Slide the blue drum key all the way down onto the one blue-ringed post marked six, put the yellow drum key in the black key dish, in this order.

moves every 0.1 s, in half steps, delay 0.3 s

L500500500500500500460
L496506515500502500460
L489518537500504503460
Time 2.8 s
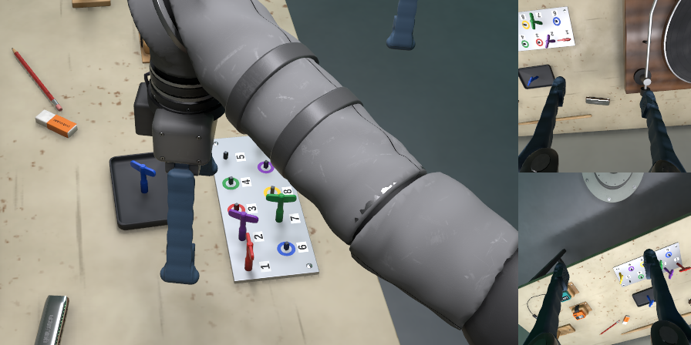C546 R553667482500600500491500400124e577619560 L491664387500600500491500400124e551617332

L478534567502508507500
L468546592502514514460
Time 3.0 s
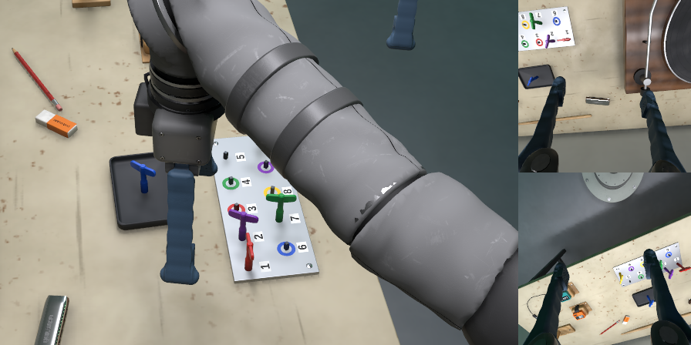C546 R553667482500600500491500400124e577619560 L491664387500600500491500400124e551617332

L463556611504520518460
L460560624504524521460
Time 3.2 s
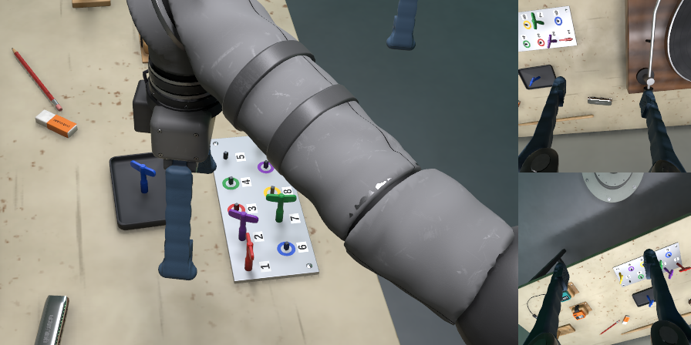C546 R553667482500600500491500400124e577619560 L490665390500600500490500401115e550617333

L458564630505526522463
L457564632505528522500
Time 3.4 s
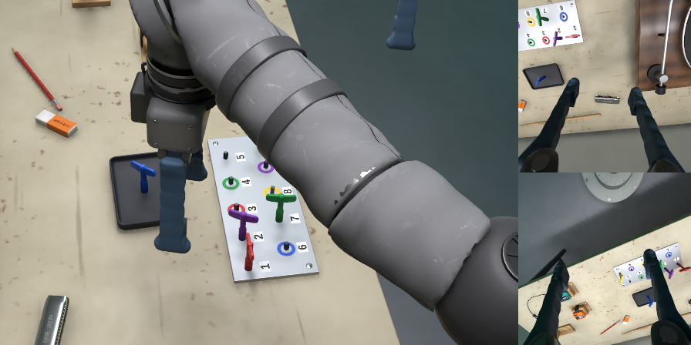C546 R553667482500600500491500400124e577619560 L487669398496600501486500401078e548620337

L457566632507528523500e480568586
L457564632507528523500
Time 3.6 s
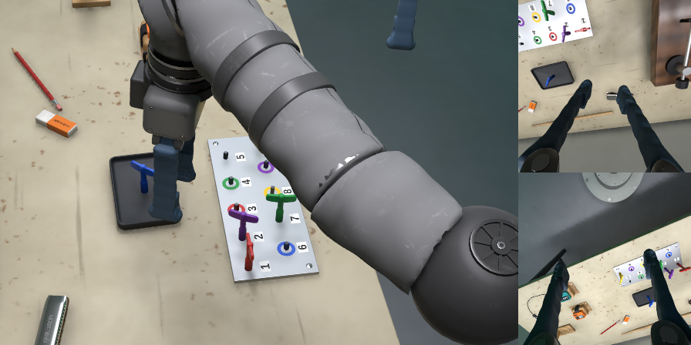C546 R553667482500600500491500400124e577619560 L484674407491600502480500402036e545624343

L457566632510526523500
L457566632510526523500
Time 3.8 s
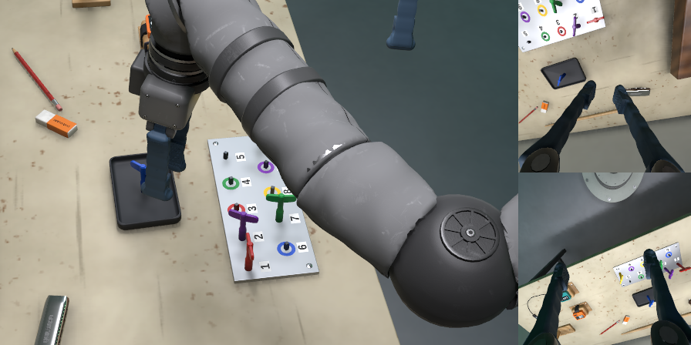C546 R553667482500600500491500400124e577619560 L481679418486599504472500404030e543628350

L461570623509524520500
L465574608508522519500
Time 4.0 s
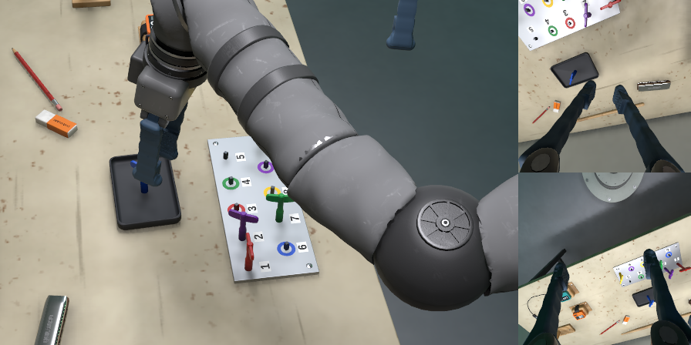C546 R553667482500600500491500400124e577619560 L477684428481598507465500406030e541633357

L474574581506516515500
L483566550
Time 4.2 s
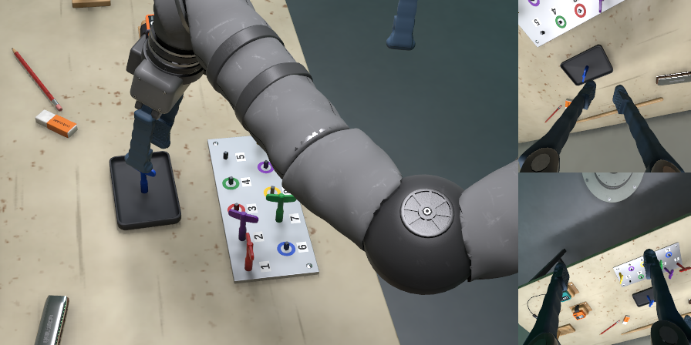C546 R553667482500600500491500400124e577619560 L474689438476597511459500409030e540638364

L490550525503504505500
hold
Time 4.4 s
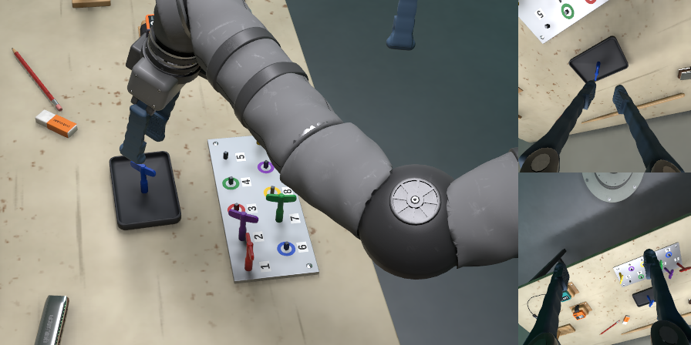C546 R553667482500600500491500400124e577619560 L471695447473595514453500411030e540642371

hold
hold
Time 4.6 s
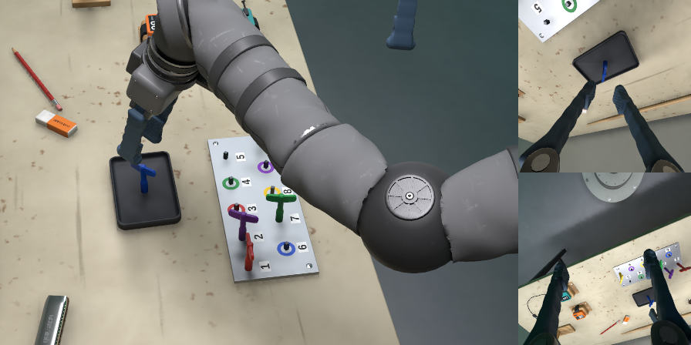C546 R553667482500600500491500400124e577619560 L470700451471594516451500413030e541645376

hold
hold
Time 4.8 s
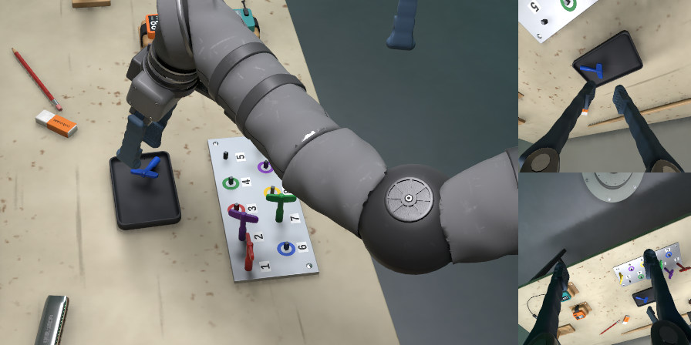C546 R553667482500600500491500400124e577619560 L469703452471594516451500413030e541647377

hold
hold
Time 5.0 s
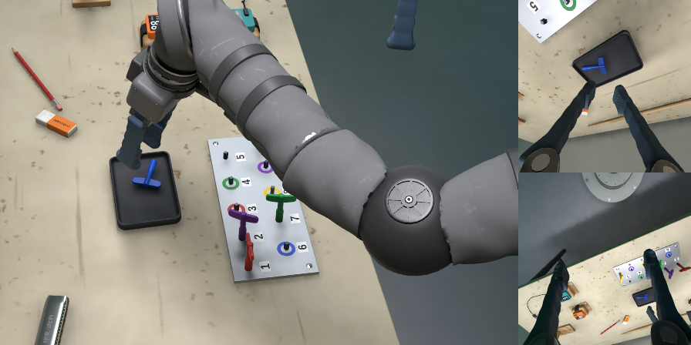C546 R553667482500600500491500400124e577619560 L469703452470594517451500413030e542647376

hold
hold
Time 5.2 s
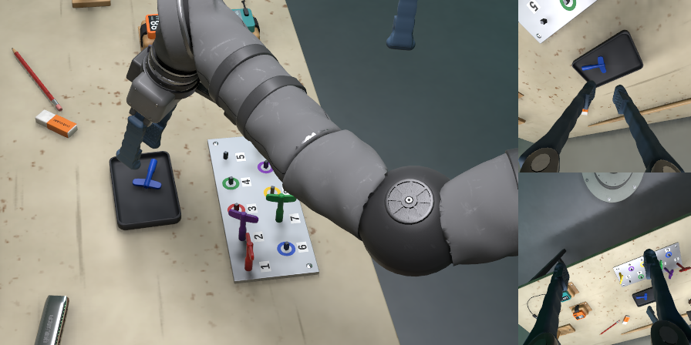C546 R553667482500600500491500400124e577619560 L469703452470594517451500413030e542647376

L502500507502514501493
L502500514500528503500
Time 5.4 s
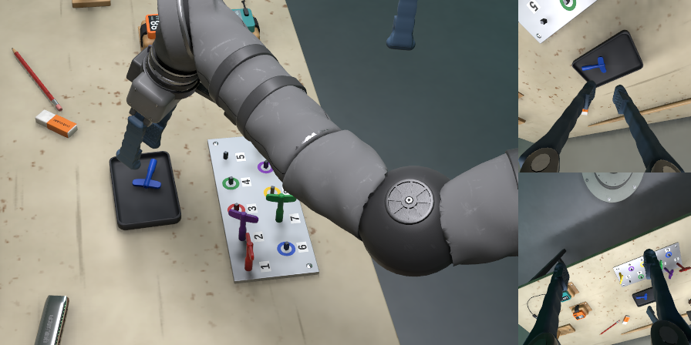C546 R553667482500600500491500400124e577619560 L469703452470594517451500413030e542647376

L504500518502542504500
L501500518502546504500
L502500517503548502500
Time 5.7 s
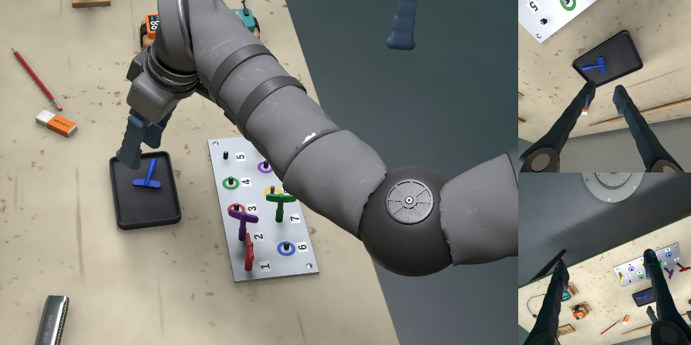C546 R553667482500600500491500400124e577619560 L469703452470594517450500413030e542647376

L502500517503548502500
L504502518503550502500
